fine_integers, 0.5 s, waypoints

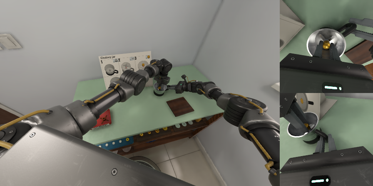R 742 -43 45, 26 81 -52, 95 -31 1, 13. L 698 34 61, 0 -1 -100, -36 -93 1, 23. Base. Head 18 49. Camera 125 24 620, 62 20 -75, 31 -95 0
74239,-4308,4453,-18816,-13803,-10619,1277,69761,3394,6080,30844,-5660,-25,2299,0,0,0,3140,8543

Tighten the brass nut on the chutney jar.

74105,-4173,4580,-18836,-13781,-10501,29,69760,3374,6128,28819,12544,-30,3799,-2,0,-14,3133,8543
